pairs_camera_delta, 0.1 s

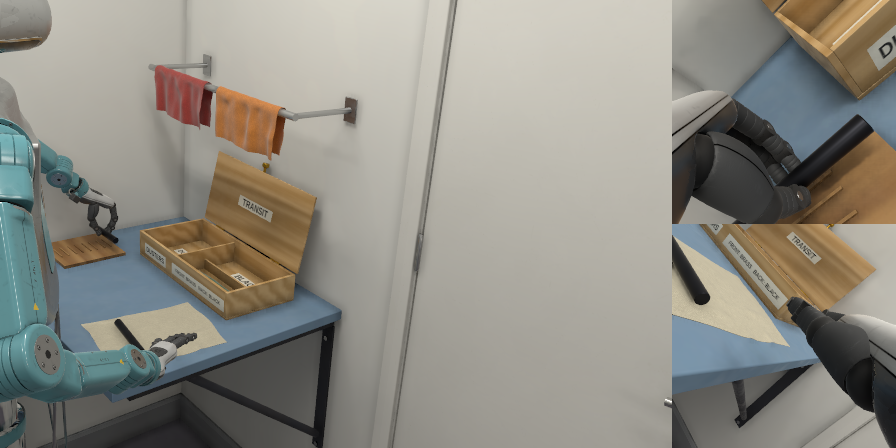R -346 322 1468, 5 71 70, 31 -68 67, 30, tips 56 104 75, 26 143 97, 4 154 102. L -674 18 2071, -6 92 39, -73 22 -64, 12, tips 15 -33 124, 21 -60 125, 5 -60 125. Base. Camera 1675, 9 -93 -36

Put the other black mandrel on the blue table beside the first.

R: position x=+0 y=+0 z=+0 grip=-1 thumb thumb_x=+0 thumb_y=+0 thumb_z=+0 index index_x=+0 index_y=+0 index_z=+0 middle middle_x=+0 middle_y=-1 middle_z=+1 | L: position x=+11 y=-4 z=-25 rotation rx=+0.1 ry=+0.0 rz=+0.0 grip=-12 thumb thumb_x=+3 thumb_y=-26 thumb_z=-11 index index_x=-1 index_y=+17 index_z=-7 middle middle_x=+0 middle_y=+10 middle_z=-4 | base forward=+0 left=+0 turn_left=+0.0
